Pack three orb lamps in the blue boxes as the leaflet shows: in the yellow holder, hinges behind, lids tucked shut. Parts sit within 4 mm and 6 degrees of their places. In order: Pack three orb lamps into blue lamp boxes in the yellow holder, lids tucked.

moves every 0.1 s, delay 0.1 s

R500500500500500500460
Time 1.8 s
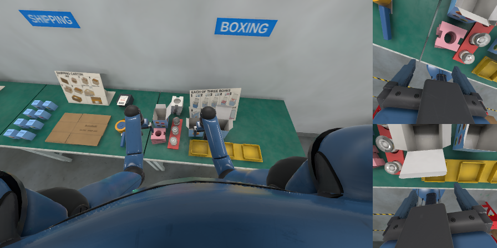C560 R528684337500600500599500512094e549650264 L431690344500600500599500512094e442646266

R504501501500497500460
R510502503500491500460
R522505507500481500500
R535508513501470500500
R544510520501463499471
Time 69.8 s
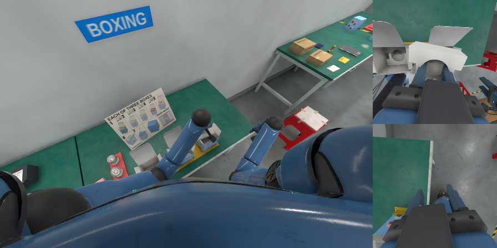C560 R615684336515597520572503431060e561650262 L525660332511596524591480537040e472642267

L525543511485492506500
L513535508490495504500
L505522505495498502500
L501510502498499501500
L500503500
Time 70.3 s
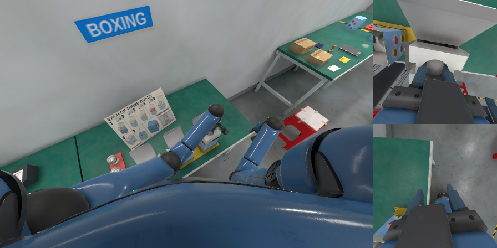C560 R615685336515597520572503431060e560650262 L537679337500600500586500552040e483632279

hold
hold
hold
hold
hold
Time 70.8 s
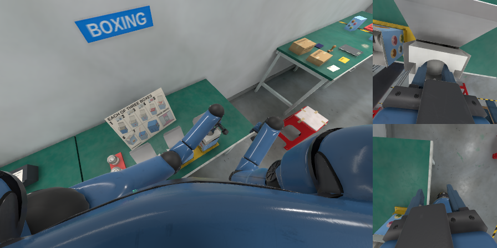C560 R615685336515597520572503431060e561650262 L537679337500600500585500552040e483632279

L500505500501500500500
L501512500501499501500
L501517500
L500521500
L499531500
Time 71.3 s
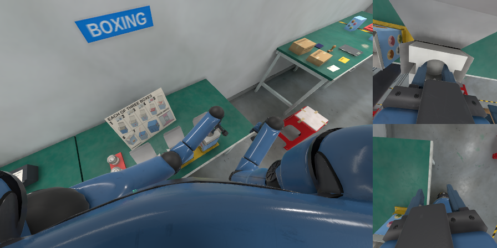C560 R615684336515597520572503431060e561650262 L538684338499600501585500553040e484632279

L500541500
L500544500
L500543500
L500537500
L500529500
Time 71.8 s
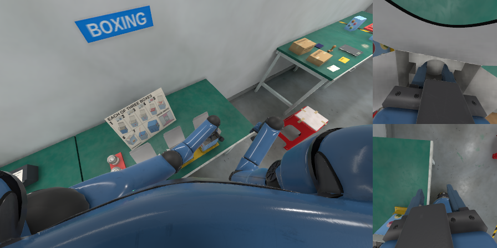C560 R615684336515597520572503431060e561650262 L537706338499600500585501553040e485631280

L500521500
L500515500
L500507500
hold
hold
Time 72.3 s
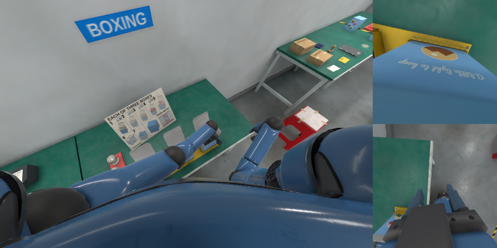C560 R615685336515597520572503431060e561650262 L537717338499600500585500553040e487627283

L500499500500500500490
L500500500500500500490
L500501500500500500490
L500500500500500500495
L500499500500500500497
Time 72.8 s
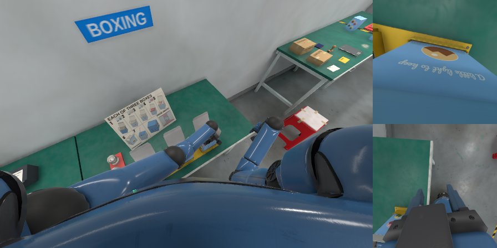C560 R615685336515597520572503431060e561650262 L537717338499600501585500553030e488627283

hold
hold
L500500500
hold
hold
L500491500
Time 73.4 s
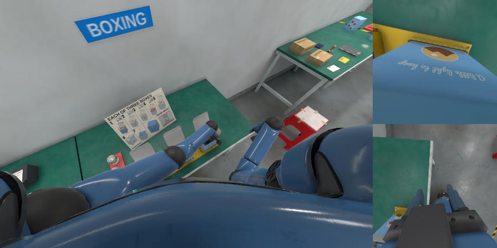C560 R615685336515597520572503431060e561650262 L537717338499600500585500553027e488627284

L500480500
L499466499
L500454499
L500448499500500500500
L499446499501500500540
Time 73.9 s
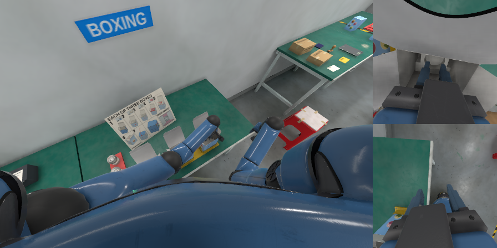C560 R615685336515597520572503431060e561650262 L538700338500600501585500553027e484632279

L492445500503501501540
L483447499506501501540
L469454497510502501540
L457461495514502501539
L450468493516502501500
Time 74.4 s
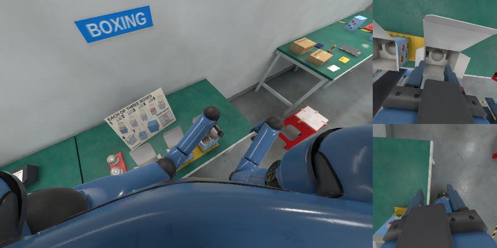C560 R615685336515597520572503431060e560650262 L527672337500599514586493550058e478637273

L446472491516502502500
L445475491514502502500
L445477491513502503500
L444479491511502504500
L443481491508501504500
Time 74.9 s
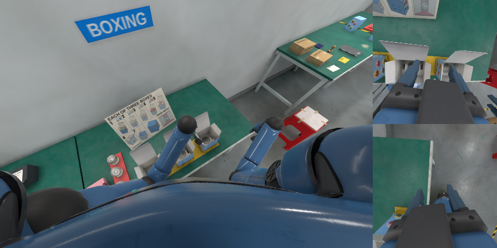C560 R615685336515597520572503431060e561650262 L498657332499591541589482543075e460648257

L441487493505501504500
L439494495502501504500
L439502496498501504500
L439508497496501503500
L441514496495500502500
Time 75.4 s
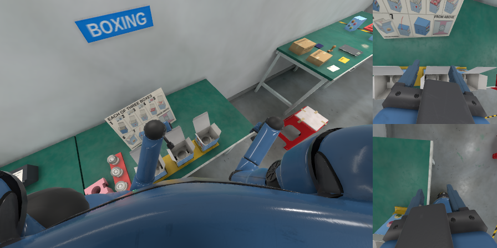C560 R615684336515597520572503431060e561650263 L466653329495589545591485540075e448651245

L442518494494499501500
L443522490493499500500
L445524487492499500500
L446525484492498499500
L447527483492497499500
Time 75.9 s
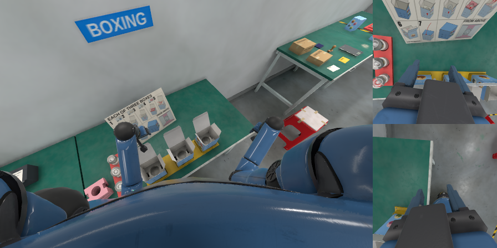C560 R615685336515597520572503431060e561650262 L435664324495594533590490542075e446651237

L447528483491497499500
L448528483491498499500
L448527482491498499500
L447527482492498499500
L448527482492498499500
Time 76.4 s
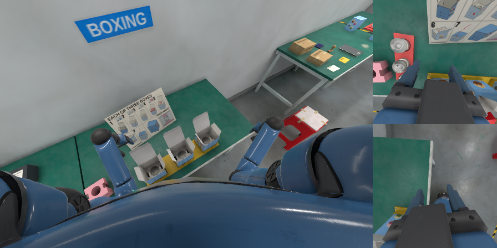C560 R615685336515597520572503431060e561650262 L406679314498598518588494547075e445651239

L448527481491497499500
L450526482491497499500
L453524484492498499500
L465518488494499500500
L478511492496499501500
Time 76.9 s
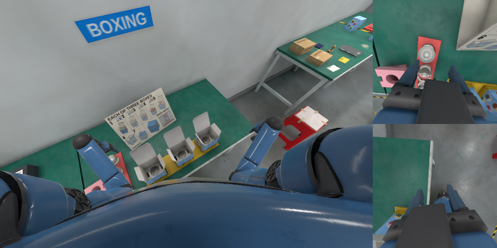C560 R615685336515597520572503431060e561650262 L380693305501600503586498551075e436650248

L489505495
hold
L500500500500500500500
hold
hold
L499506499
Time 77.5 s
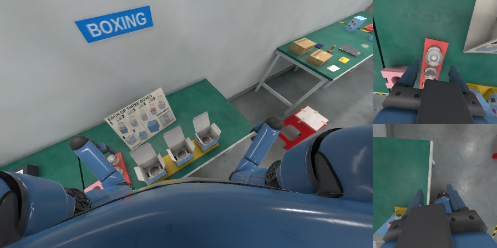C560 R615685336515597520572503431060e561650262 L376695304500600500586500551075e433649250

L499514498
L500524498
L500531498
L500531499
L500526500
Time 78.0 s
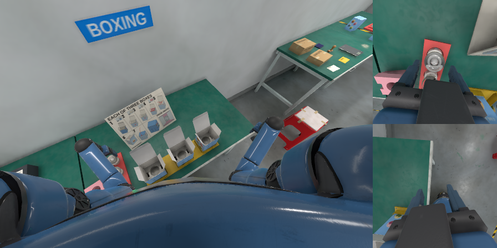C560 R615685336515597520572503431060e561650262 L376705303500600500586500551075e434650249

L500519500
L500513500
L500507499
hold
hold
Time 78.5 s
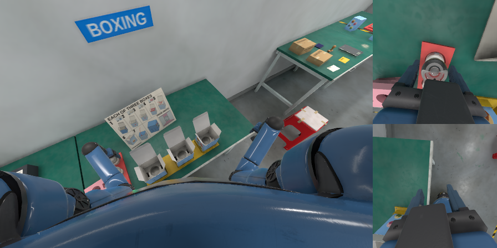C560 R615685336515597520572503431060e561650262 L376714303500600500586500551075e434650249

L500500500500500500479
hold
hold
hold
L500500500
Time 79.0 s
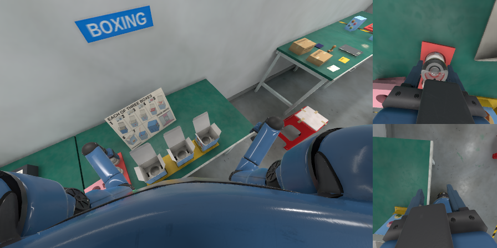C560 R615685336515597520572503431060e561650262 L376715303500600500586500551059e434650249

hold
L500500500500500500494
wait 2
L500493500
L501484501
L503472502501500501500
L507462502502501502500
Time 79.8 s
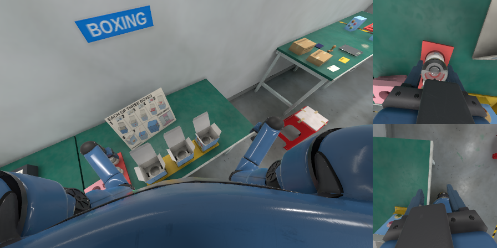C560 R615684336515597520572503431060e561650262 L376710303500600500586500551059e435650248

L516455503505504503500
L525454504507506503500
L533458499506506503500
L537463493504506503500
L538470487502506503500
